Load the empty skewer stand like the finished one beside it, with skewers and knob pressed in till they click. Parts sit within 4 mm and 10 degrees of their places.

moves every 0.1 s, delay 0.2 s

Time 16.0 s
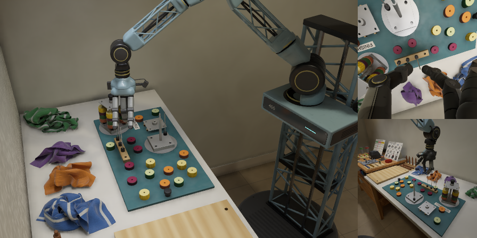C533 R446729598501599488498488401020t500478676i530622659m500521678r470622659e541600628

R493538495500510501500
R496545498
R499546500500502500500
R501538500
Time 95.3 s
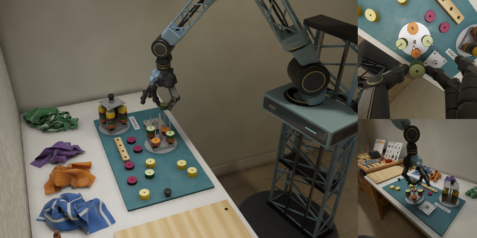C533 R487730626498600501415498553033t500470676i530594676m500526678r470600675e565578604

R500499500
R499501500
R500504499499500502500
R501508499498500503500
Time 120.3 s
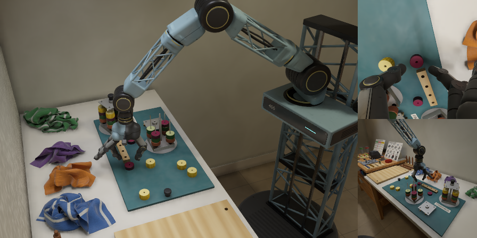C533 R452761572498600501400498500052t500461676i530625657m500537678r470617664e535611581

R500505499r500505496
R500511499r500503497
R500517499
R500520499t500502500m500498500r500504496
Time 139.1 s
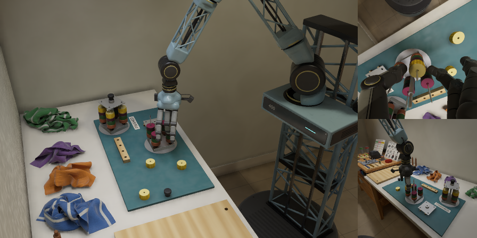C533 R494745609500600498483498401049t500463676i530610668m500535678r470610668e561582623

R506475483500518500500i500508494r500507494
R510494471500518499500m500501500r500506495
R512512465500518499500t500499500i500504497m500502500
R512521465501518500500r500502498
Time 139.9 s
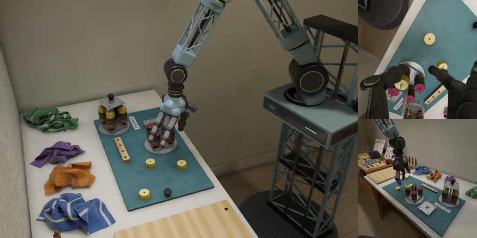C533 R502745588499600499437498423051t500462676i530625657m500536678r470624657e563579605

R511526470500517500500
R509526474500516500500
R506522483500511500500
R503518492500506501500
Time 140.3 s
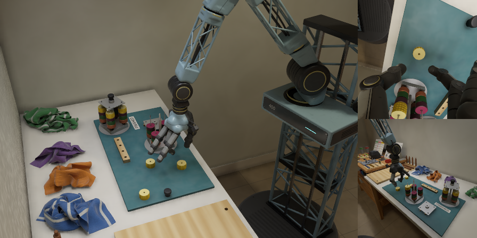C533 R506756576499600499419499441052t500462676i530625657m500537678r470625657e557584592

R501511498
hold
R500500500500500500500
hold
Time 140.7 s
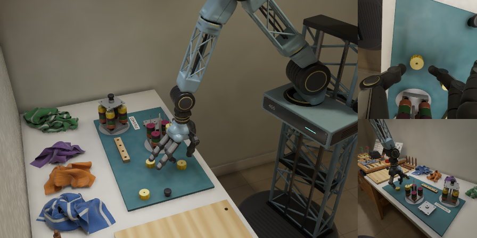C533 R507761573498600499416498446052t500462676i530625657m500537678r470625657e554587588

hold
R500505500
R500511500
R500518500
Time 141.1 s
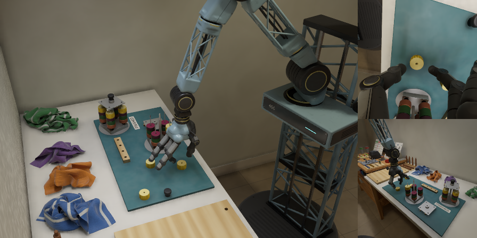C533 R507762573498600499416498446052t500462676i530625657m500537678r470625657e554588588

R500520500t500501500m500499500
R501518500t500505500m500495500
R500512500t500508500m500492500
R500506500t500511500m500489500
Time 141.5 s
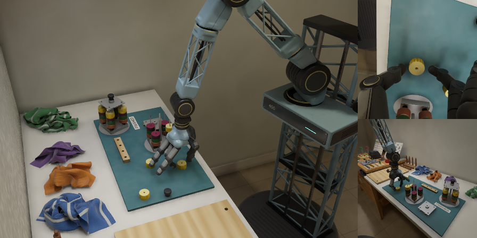C533 R507770573499600499416498446050t500462676i530625657m500535678r470625657e548593586

Rt500503499m500495499r500499501
Rt500506498i500496503m500492497r500494505
Ri500491507m500491497r500493506
Rt500507499r500492506
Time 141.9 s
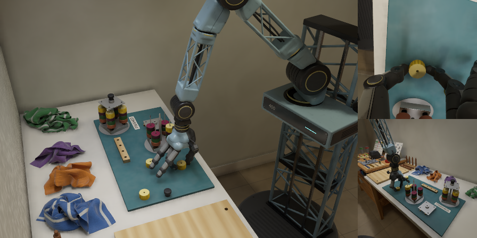C533 R507771573499600499416498446038t500468676i530623658m500529678r470623658e547594586

R500493501500502500500t500506499i500492506r500492506
R499485502500504500500i500492506r500492506
R494474506500508500500i500492505m500491498r500492505
R489467512500513500500i500492505r500492505
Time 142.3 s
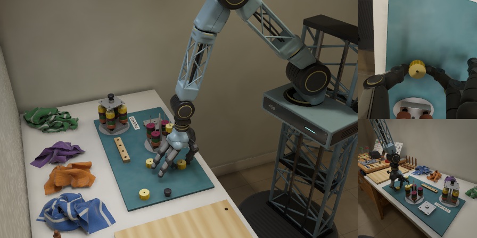C533 R507768574498600499414498448037t500469676i530613666m500529678r470613666e549592587

R482463518500517500500i500492505r500492505
R479465522500517500500i500492505r500492505
R477466524500517500500i500492505r500492505
R477467524500517500500i500494503r500492504
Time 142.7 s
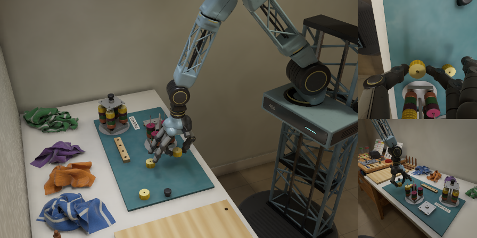C533 R500754581498600500405498468037t500469676i530603672m500529678r470604672e558584591

R476467525500518500500
R476468524500518500500
R476468524501517500500i500498501r500498501
R477468524501517500500
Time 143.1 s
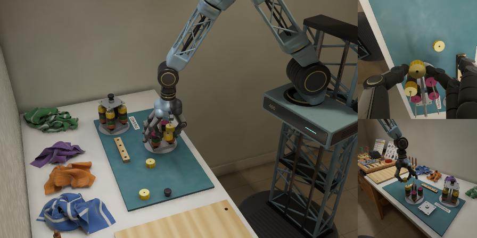C533 R490740591498600500400498493037t500469676i530597675m500529678r470596676e563580595

R477472524500516500500
R477479524500515500500
R483493517500511500500
R492506508500507500500
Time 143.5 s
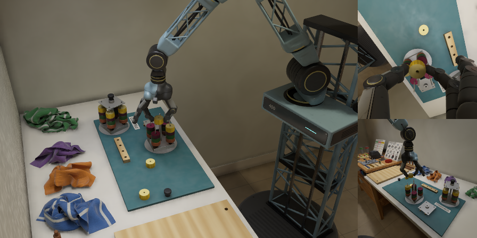C533 R480728601498600500402498517037t500469676i530596676m500529678r470595676e564579596

R498509503
hold
hold
hold
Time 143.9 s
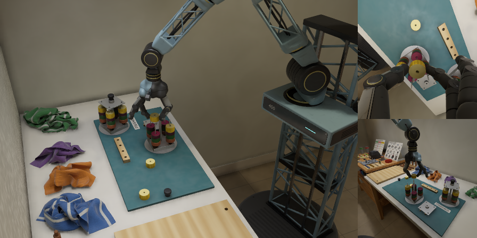C533 R478730603498600500403498523037t500469676i530596676m500529678r470595676e562580597

R500506499
R501513499
R501517499
R500519500
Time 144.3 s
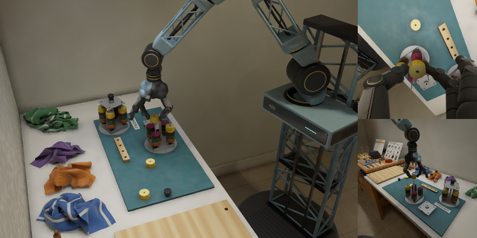C533 R478733603498600500403498523037t500469676i530596676m500529678r470595676e560581596

R500525500
R500531500t500504499i500499500m500493499
R500527500t500501500m500498500
R500518500t500499500i500501500m500501500
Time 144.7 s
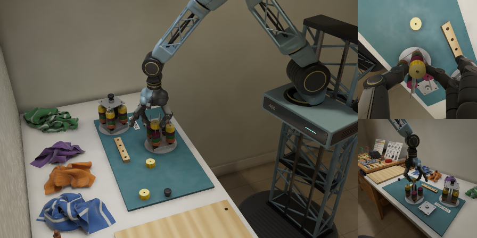C533 R478743603498600500403498523037t500469676i530595676m500529678r470595676e554586596

R501508500i500501500
Rt500499500
Rt500499500m500501500
R500500500t500496500m500503500
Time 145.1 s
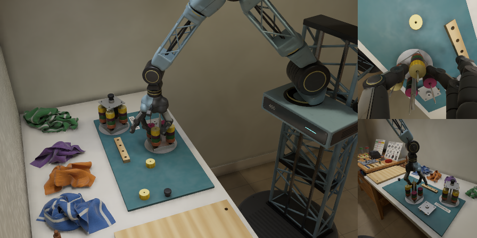C533 R479748603498600500403498523040t500467676i530596676m500530678r470595676e551589596

R500500499t500495500m500505500
R499500492500501500500t500496500i500505497m500504500r500505497
R498499482501502500500t500499500i500515491m500500499r500517491
R497502467501504500500t500498500i500517490m500502500r500517491
R495506454500505500500t500498500i500516490r500516490
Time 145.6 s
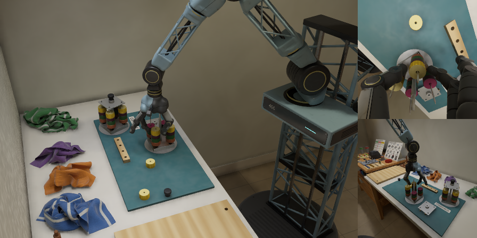C533 R478748601498600500403498524048t500463676i530598675m500535678r470597675e552589594

R494509447500506500500i500515489r500512491
R494509446500506500500i500511491r500510492
R494508446500505500500i500508493r500509493
R495509446500505500500
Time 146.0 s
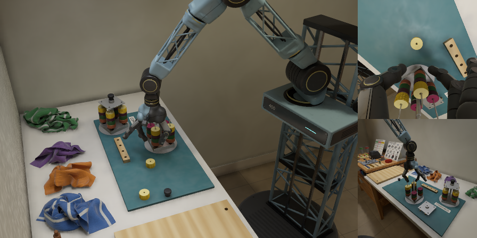C533 R476751582498600501405498532051t500462676i530619662m500536678r470617663e550593580

R494509446500506501500
R495509445500506501500r500501499
R495508446500506500500
R494509447500506500500
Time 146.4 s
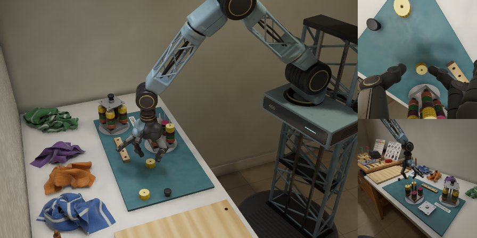C533 R474754559498600501408498540051t500462676i530624657m500536678r470623659e550599566

R494509448499505500500r500502498
R495508451499505501500
R496508465
R498509480500502501500
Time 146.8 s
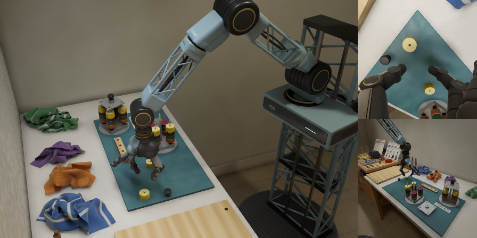C533 R472758536499600501412499547051t500462676i530624657m500536678r470623659e551606553

R499507493r500503497
hold
hold
R500500501
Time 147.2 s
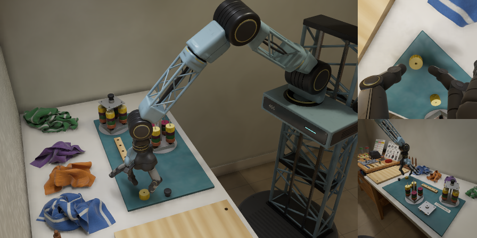C533 R471761528498600502413498549051t500462676i530624657m500536678r470623659e550609549

R500501501
R501506500
R501512500
R501518500
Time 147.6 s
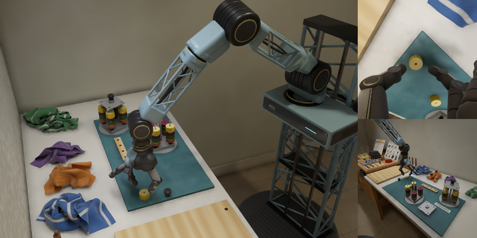C533 R471762529498600501413498549051t500462676i530624657m500536678r470622659e550610549

R501520500t500501500m500499500r500502498
R501517500t500505500m500495500
R501512500t500508500m500492500
R500506500t500511500m500490500
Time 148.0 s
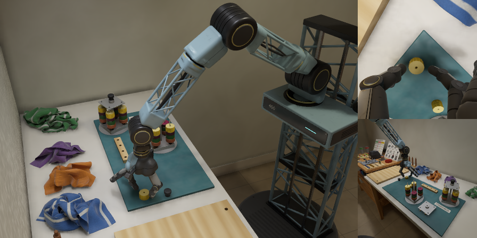C533 R472769529498600501413498549051t500462676i530624657m500536678r470622659e547614548

Rt500503499i500499501m500495499r500502498
Rt500506498i500494505m500491497r500498501
R500501500500500500500i500493506r500494505
Rt500507499i500492506m500492498r500493506
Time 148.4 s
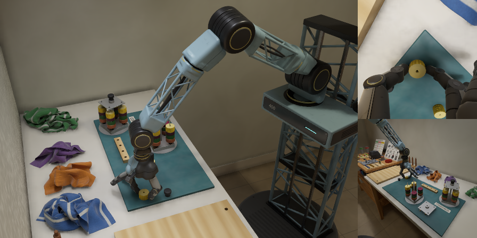C533 R472771529498600501413498549037t500468676i530624657m500528678r470621661e546615548

R500493501i500492506r500494504
R501484504t500506499i500492506r500495504
R503474515i500492505r500495503
R505469529i500492505r500494504
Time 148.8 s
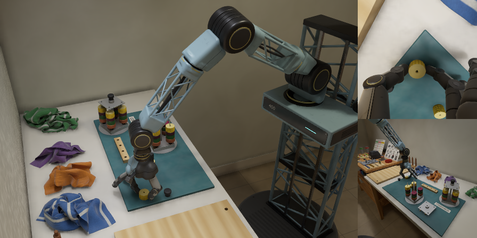C533 R472769529498600501413498549035t500469676i530614665m500528678r470611668e548613549

R506469541500501500500i500492505
R508473546i500492505r500495503
R509476547i500492504r500498501
R508477548i500492504
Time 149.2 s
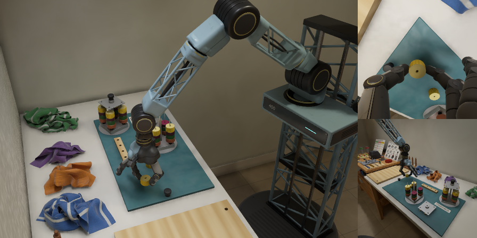C533 R474757542498600501413498550035t500469676i530605671m500528678r470605672e552601558

R508477548i500493503r500498501
R508477548500501499500
R509477547
R509477548
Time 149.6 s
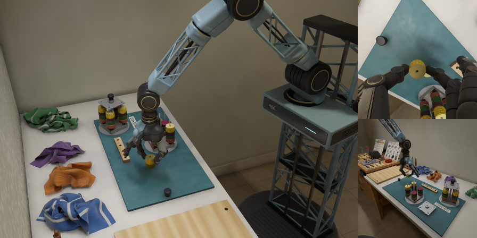C533 R477748562498600501414498550035t500469676i530596676m500528678r470603673e556591571

R509477547r500498501
R508477547
R508477547
R508477548501501500500
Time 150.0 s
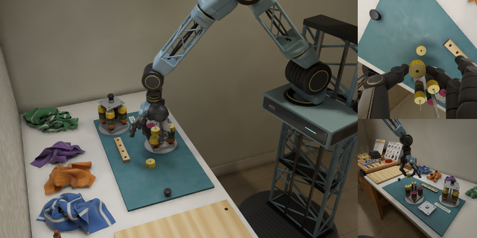C533 R481738582498600501414498551035t500469676i530594676m500528678r470601674e561583582

R508477548
R508477547
R509478548
R509480548500501499500
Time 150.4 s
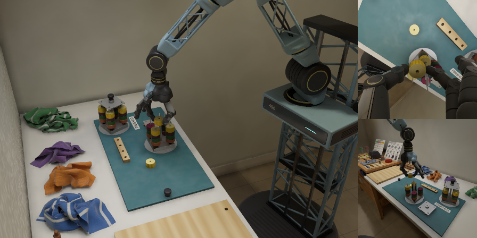C533 R484728602498600501414497551035t500469676i530594676m500528678r470601674e568577592

R508494543
R506512535
R503522522
R501520509
